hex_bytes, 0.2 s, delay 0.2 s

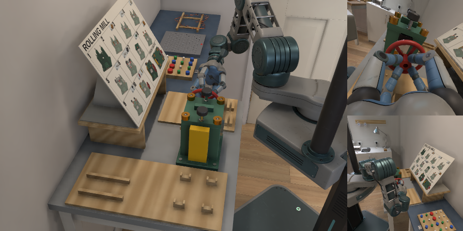R 116 749 1020, -26 24 -94, -85 40 33, 23, tips 0 -20 157, 22 0 157, 0 22 157, -21 0 157. Base. Camera 849, 0 63 77, 100 0 0

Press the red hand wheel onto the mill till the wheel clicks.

78E8318397F9807800F26800800800800800800800800800800800800800800800
